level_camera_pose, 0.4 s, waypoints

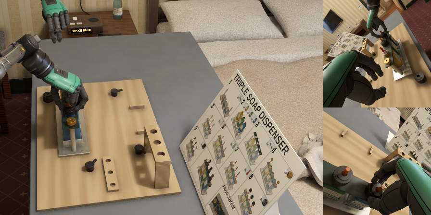R -232 758 1101, 0 100 1, 99 0 13, 27, tips 14 25 124, 24 67 125, 6 68 125, -10 42 56, -22 42 51. L -327 701 1417, 18 96 -23, -37 28 89, 20, tips 15 -29 125, 24 -64 125, 6 -64 126, -10 -40 66, -21 -39 59. Base. Camera 902, 2 56 82, 100 -4 0
R442689525500600501599500513027t500500500i500500500m500500500r500500500l500500500 L418675604518596477463528589020t500500500i500500500m500500500r500500500l500500500 B500500500

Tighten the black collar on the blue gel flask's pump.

R442690525500600500575501434013t502514496i499493498m500492497 Ll499500499
